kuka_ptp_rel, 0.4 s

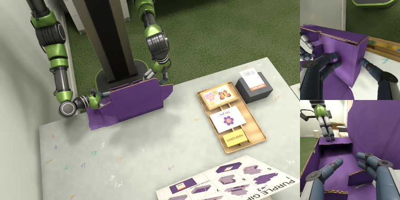R joints 6 10 56 63 -107 -32, 491 -37 74, 33 92 -20, 94 -30 18, 33, tips 0 -25 145, 12 24 146, -12 25 146. L joints -5 -10 107 -12 -87 -78, 449 145 67, 24 -49 -84, 1 87 -50, 48, tips 0 33 145, 12 -36 147, -12 -29 147. Torso joints 701. Base. Camera 1008 31 974, -47 7 -88, 29 95 -8

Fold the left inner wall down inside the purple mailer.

R: GRIP(33.1)
L: PTP_REL {A1 -9.54, A2 1.99, A3 -5.69, A4 -14.90, A5 -2.91, A6 6.54}
L: GRIP(38.2)
L: SET_thumb({thumb_x 0.0, thumb_y -6.2, thumb_z -1.0})
L: SET_index({index_x 0.0, index_y 2.3, index_z -1.0})
L: SET_middle({middle_x 0.0, middle_y 3.5, middle_z -1.0})
